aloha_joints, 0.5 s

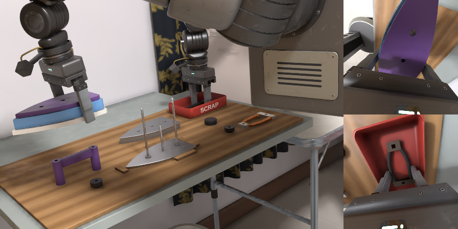R joints 95 29 -125 75 -60 12 59, 602 -324 807, 0 0 -100, 98 -20 0, 53. L joints 119 31 -127 104 -57 23 -119, 527 234 966, -3 -13 -99, 98 -19 0, 103. Torso joints 701. Base. Camera -222 796 1237, 62 -72 -31, -78 -62 -10
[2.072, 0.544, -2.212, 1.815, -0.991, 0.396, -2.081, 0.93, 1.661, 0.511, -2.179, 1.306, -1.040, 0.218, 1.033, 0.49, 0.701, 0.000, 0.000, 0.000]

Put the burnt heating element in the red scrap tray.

[2.073, 0.544, -2.212, 1.816, -0.992, 0.396, -2.080, 0.85, 1.665, 0.514, -2.177, 1.310, -1.043, 0.219, 1.033, 0.59, 0.701, 0.000, 0.000, 0.000]
